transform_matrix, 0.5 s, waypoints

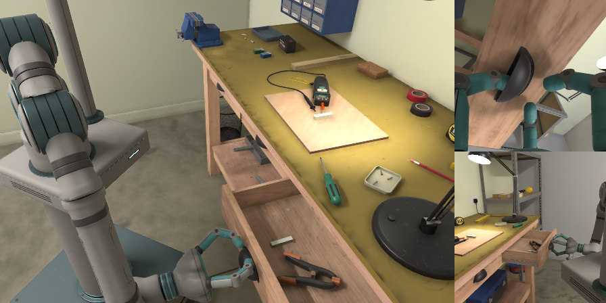R 582 -3 72, 70 70 12, -8 -9 99, 44, tips 0 -32 160, 28 16 161, -28 16 161. Camera 746 -470 765, -34 72 -61, 90 43 0
matrix: -0.705 -0.084 0.704 0.582 0.709 -0.086 0.700 -0.003 0.002 0.993 0.120 0.072; gripper: 0.044; thumb: 0.000 -0.032 0.160; index: 0.028 0.016 0.161; middle: -0.028 0.016 0.161

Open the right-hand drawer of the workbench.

matrix: -0.709 -0.009 0.705 0.520 0.705 -0.006 0.709 -0.066 -0.002 1.000 0.010 0.072; gripper: 0.041; thumb: 0.000 -0.026 0.157; index: 0.028 0.017 0.161
